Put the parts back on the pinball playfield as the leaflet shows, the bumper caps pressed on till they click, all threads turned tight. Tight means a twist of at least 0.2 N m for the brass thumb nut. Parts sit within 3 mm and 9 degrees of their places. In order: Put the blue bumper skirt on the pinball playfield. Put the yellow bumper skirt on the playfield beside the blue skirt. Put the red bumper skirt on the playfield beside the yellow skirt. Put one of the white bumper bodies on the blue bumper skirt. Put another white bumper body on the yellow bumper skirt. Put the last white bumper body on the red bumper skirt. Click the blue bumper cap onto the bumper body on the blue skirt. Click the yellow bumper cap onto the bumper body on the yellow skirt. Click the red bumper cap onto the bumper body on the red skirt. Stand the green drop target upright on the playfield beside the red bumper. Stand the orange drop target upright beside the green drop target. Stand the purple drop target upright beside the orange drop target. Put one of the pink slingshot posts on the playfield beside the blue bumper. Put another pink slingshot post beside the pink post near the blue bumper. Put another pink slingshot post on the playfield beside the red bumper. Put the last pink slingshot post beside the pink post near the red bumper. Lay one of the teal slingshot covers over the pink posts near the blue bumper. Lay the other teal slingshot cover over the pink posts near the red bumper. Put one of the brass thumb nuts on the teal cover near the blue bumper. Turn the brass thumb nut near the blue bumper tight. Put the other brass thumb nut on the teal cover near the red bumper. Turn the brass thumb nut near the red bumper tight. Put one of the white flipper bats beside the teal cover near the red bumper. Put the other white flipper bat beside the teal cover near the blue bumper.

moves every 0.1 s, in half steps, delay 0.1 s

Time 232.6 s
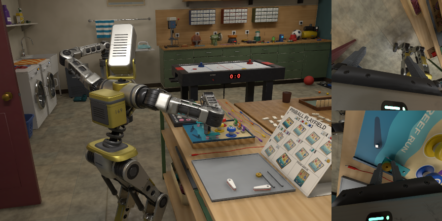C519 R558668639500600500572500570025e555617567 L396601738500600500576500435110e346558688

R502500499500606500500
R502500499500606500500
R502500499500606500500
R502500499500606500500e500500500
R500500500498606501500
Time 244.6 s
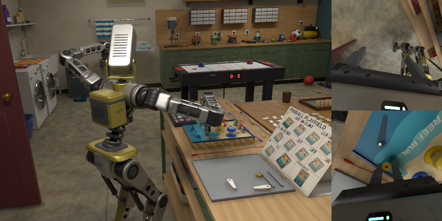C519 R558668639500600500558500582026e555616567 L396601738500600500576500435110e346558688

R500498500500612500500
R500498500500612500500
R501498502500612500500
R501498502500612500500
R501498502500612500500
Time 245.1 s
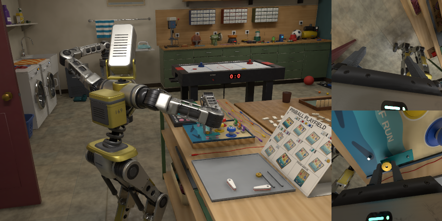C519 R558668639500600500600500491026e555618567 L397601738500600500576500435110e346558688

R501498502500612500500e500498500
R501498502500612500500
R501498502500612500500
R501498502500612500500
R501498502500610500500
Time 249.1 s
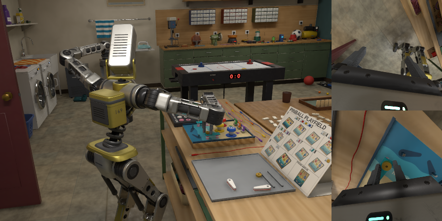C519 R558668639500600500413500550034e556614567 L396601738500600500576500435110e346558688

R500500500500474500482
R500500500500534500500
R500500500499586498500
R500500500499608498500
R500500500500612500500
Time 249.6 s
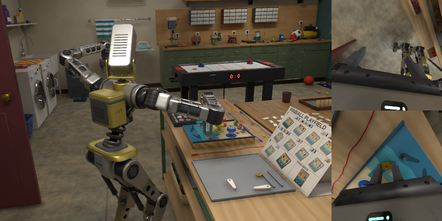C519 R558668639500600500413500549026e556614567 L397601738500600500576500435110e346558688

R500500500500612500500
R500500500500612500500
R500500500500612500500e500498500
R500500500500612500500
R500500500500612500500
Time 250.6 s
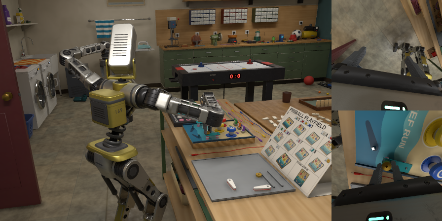C519 R558668639500600500586500551026e555617567 L396601738500600500576500435110e346558688

R501500502500612500500
R501500502500610500500
R501500502500612500500
R501500502500612500500
R501500502500612500500
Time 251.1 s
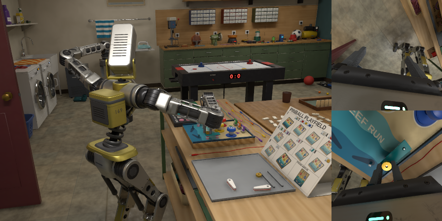C519 R558668639500600500588500452026e555619567 L396601738500600500576500435110e346558688

R501500502500612500500e500502500
R501498502500612500500
R501498502500612500500
R501498502500612500500
R501498502500612500500
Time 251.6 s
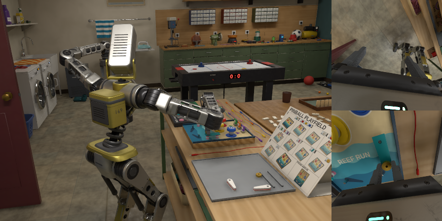C519 R558668639500600500502500400026e554620567 L397601738500600500576500435110e346558688

R501498502500612500500
R502498499500604500500
R502498499500566500500
hold
hold
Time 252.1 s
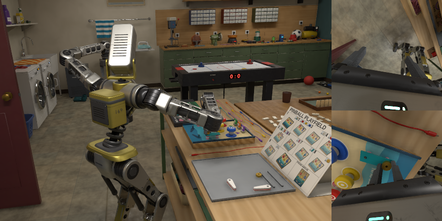C519 R558668639500600500423500436026e554622568 L396601738500600500576500435110e346558688

hold
R500498500500454500510
R500498500500408500508
R500500500500392500500
R500500500500390500500
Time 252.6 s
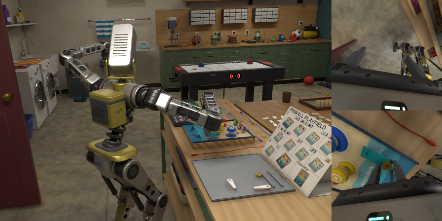C519 R558668639500600500447500415034e554622568 L397601738500600500576500435110e346558688

R500500500500388500500
R500502500500390500500
R500500500500390500500
R500500500500390500500
R500500500502388499500
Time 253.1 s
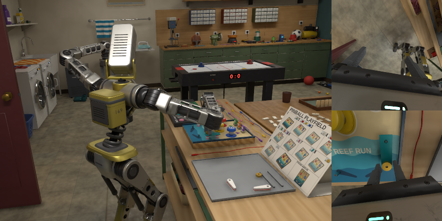C519 R558668639500600500545500411034e554620568 L397601738500600500576500435110e346558688

R500500500502388499500
R500500500500390500500
R500500500500390500500
R500500500500390500500
R500500500500390500500e504484499
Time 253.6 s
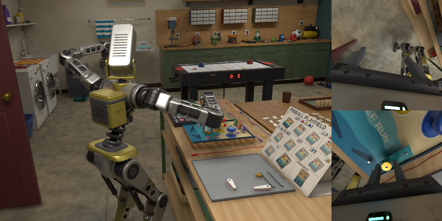C519 R558668639500600500600500493034e555618567 L397601738500600500576500435110e346558688

R500500500500390500500
R500500500500390500500
R500500500500388500500
R500500500500388500500
R500500500500390500500
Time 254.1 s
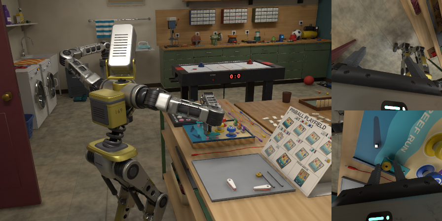C519 R558668639500600500557500582034e556616567 L397601738500600500576500435110e346558688

R500500500500390500500
R500500500500390500500
R500500500500390500500
R500500500500390500500
R500500500500390500500
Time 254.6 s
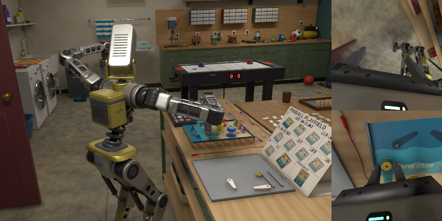C519 R558668639500600500459500591034e556615567 L396601738500600500576500435110e346558688

R500500500500390500500
R500500500500396500500
R500500500500428500500
R500500500500472500482
R500500500500534500500
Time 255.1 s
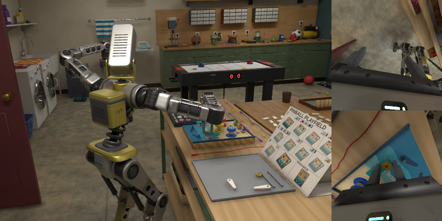C519 R558668639500600500403500523034e556614567 L396601738500600500576500435110e346558688

R500500500500582500500
R500500500500602500500
R500500500500606500500
R500500500500608500500
R500500500500606500500
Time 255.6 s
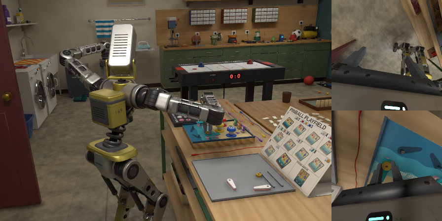C519 R558668639500600500438500578025e556615567 L396601738500600500576500435110e346558688

R500498500498606501500
R500498500498606501500
R500498500500608500500e500500500
R500498500500608500500
R500498500500606500500
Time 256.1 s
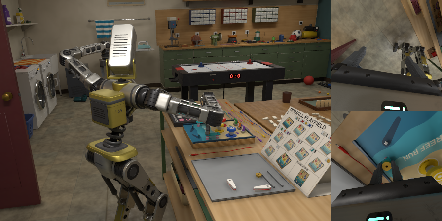C519 R558668639500600500532500595025e555616567 L397601738500600500576500435110e346558688

R500498500500606500500
R500498500500606500500
R500498500500606500500
R501498502500606500500
R501498502500608500500
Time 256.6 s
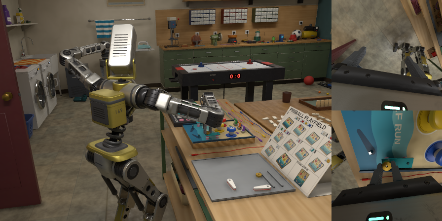C519 R558668639500600500597500525025e555617567 L397601738500600500576500435110e346558688

R501498502500608500500
R501498502500606500500e500502503
R501498502500606500500
R501498502500608500500
R501498502500608500500
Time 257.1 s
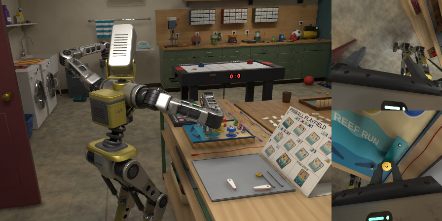C519 R558669639500600500574500433025e555619567 L397601738500600500576500435110e346558688

R501498502500600500500
R501498502500562500500
R501498502500522500500
hold
hold
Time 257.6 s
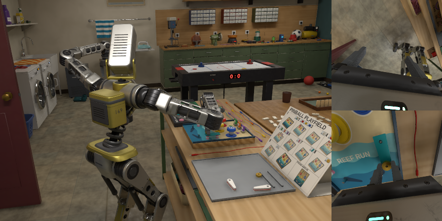C519 R558669639500600500515500401025e554620568 L396601738500600500576500435110e346558688

R501498502500546500500
R501498502500584500500
R501498502500564500500
hold
R503498500500504500500
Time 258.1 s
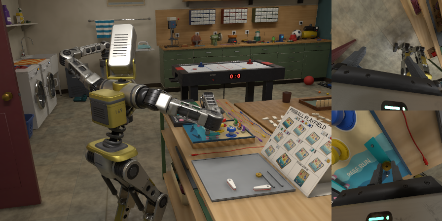C519 R558669639500600500475500403025e554621568 L397601738500600500576500435110e346558688

hold
R503498500500508500500
R501498502500546500500
R501498502500580500500e501498502
R502498499500562500500
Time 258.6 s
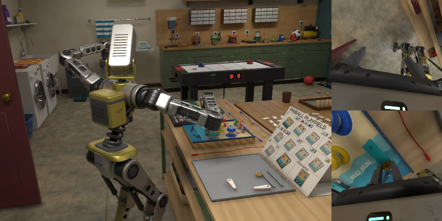C519 R558669639500600500460500408025e554622568 L396601738500600500576500435110e346558688

R502498499500526500500
hold
hold
R500498500500548500500
R500498500500588500500
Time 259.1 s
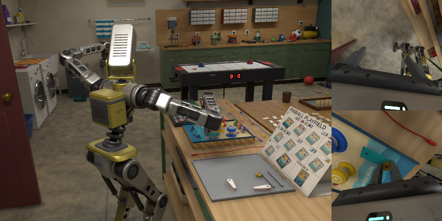C519 R558669639500600500437500422025e554621568 L397601738500600500576500435110e346558688

R500498500500566500500
R500498500500526500500
hold
hold
R501498502500502500511
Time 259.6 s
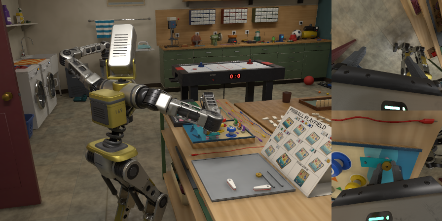C519 R558668639500600500411500454026e554622568 L397601738500600500576500435110e346558688

hold
hold
hold
R499500498
R499488498500498500500
R503476492500496500500
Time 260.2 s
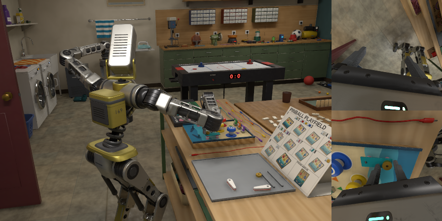C519 R558668639500600500411500455037e554622568 L397601738500600500576500435110e346558688

R517470467500484500500
R532476439500472500500
R542490417500466500500
R547504404500464500503
R550510402500462500500
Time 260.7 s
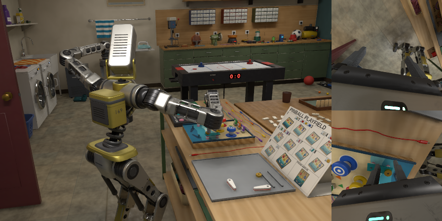C519 R564663627500600500420500440037e552615556 L397601738500600500576500435110e346558688

R550510402500462500500
R550510402500462500500
R551510400500460500500
R551512400500460500500
R550512402500462500500
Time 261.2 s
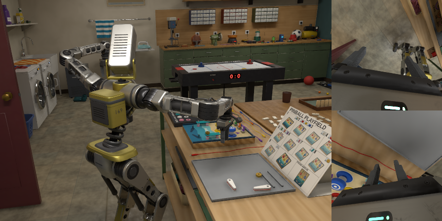C519 R577665600500600500446500416040e544597538 L396601738500600500576500435110e346558688

R550510402500462500500
R550510402499460498500
R550510402499460498500
R549512400500460500500
R550512399500460500500
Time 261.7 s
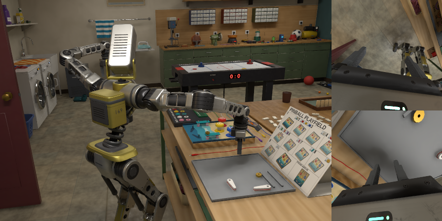C519 R591668574500600500479500402040e538587532 L396601738500600500576500435110e346558688

R550512402499460498500
R546514410499464498500
R540518424500468500500
R525522449500476500500
R513522475499484498500
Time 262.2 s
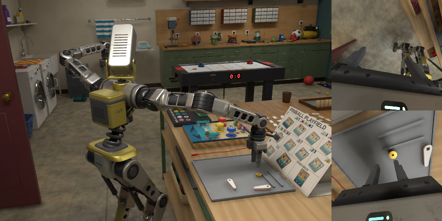C519 R604672548500600501513501401040e539589533 L396601738500600500576500435110e346558688

R505514490
hold
hold
hold
hold
R500510500498498501500
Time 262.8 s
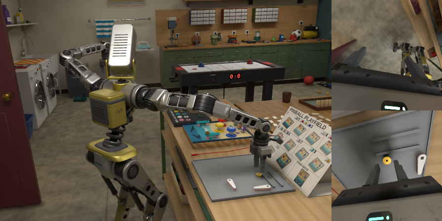C519 R606675545500600500520500402040e540591534 L396601738500600500576500435110e346558688

R502522499
R502534499
R502540499
R500532500
R500518500
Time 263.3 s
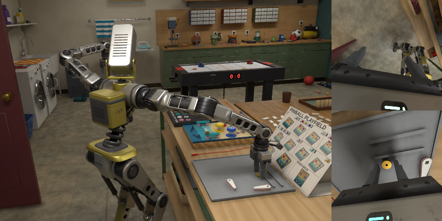C519 R606683545500600500521500402040e542595536 L396601738500600500576500435110e346558688

R500506500
hold
hold
R500500500500500500476
hold
hold
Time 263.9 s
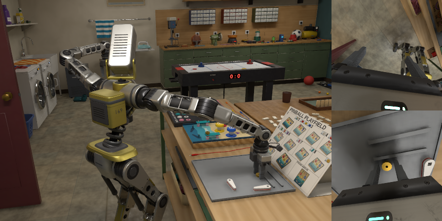C519 R606684545500600499521500402032e542596536 L396601738500600500576500435110e346558688

hold
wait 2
R501488502
R498474504500496500500
R495464515500486500500
R488464532500474500500
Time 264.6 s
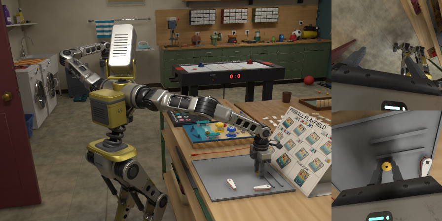C519 R606681546500600499523499403026e542595535 L397601738500600500576500435110e346558688

R482472547500466500500
R477482556501464502500
R477488562501464502500
R475490563500462500500
R475490563500462500500
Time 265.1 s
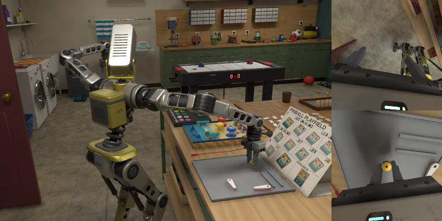C519 R600675560500600499553500415026e540590534 L397601738500600500576500435110e346558688

R475490563500462500500e503512500
R475492563501462502500
R475492563501462502500
R477490562500464500500
R475490563500464500500
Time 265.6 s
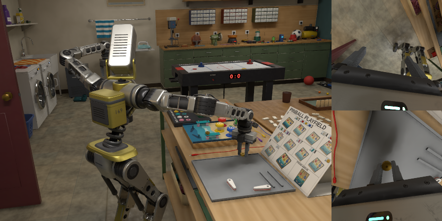C519 R593672577500600499580500439026e541593534 L397601738500600500576500435110e346558688

R475492563501462502500
R475492563501462502500
R475490563500462500500
R475490563500462500500
R475490563502464499500
